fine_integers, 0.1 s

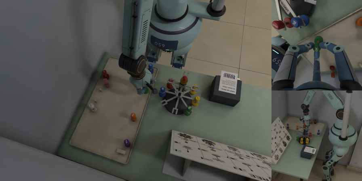R 369 -17 882, -18 10 -98, 46 -87 -17, 18, tips 0 -16 146, 14 8 146, -15 9 146. Base. Camera 770 129 1677, -41 -20 -89, -32 95 -7
36942,-1707,88192,-29011,-7380,2344,1761,0,-1622,14585,1430,839,14617,-1522,886,14559,0,0,0

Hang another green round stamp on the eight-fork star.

41238,1419,88386,-28978,-7358,2239,301,0,-797,14204,365,159,14009,-504,300,14032,-1,3,4
